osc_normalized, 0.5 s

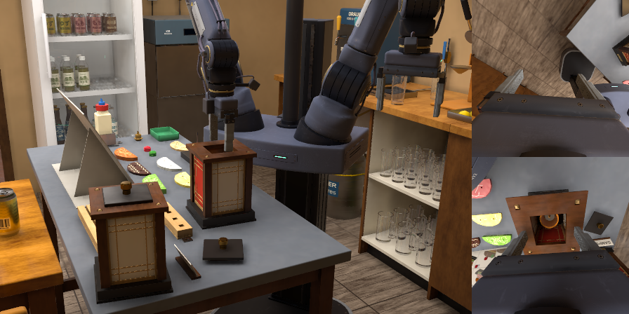R 365 -27 208, 1 -1 -100, 62 78 0, 96. L 320 422 338, 0 0 -100, 0 -100 0, 110. Base. Camera 1488 630 584, -84 -46 -31, -48 88 1

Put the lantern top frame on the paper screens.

[-0.008, -0.008, -0.100, 0.000, 0.000, 0.000, -0.78, -0.003, -0.001, 0.002, 0.000, 0.000, 0.000, -1.00, 0.000, 0.000, 0.000]
